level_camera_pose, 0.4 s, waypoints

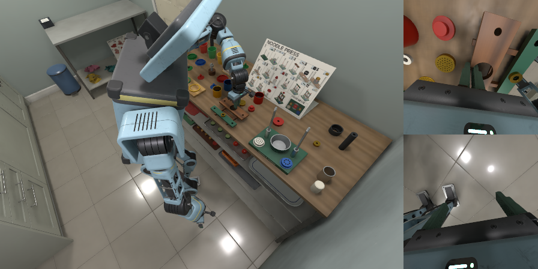R -108 1323 313, 0 100 0, 5 0 -100, 110. L 145 822 817, 0 100 1, -79 0 -61, 5. Base. Camera 1716, -6 80 60, 100 8 0
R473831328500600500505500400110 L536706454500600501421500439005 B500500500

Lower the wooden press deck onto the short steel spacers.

L533669440499600500412500452000
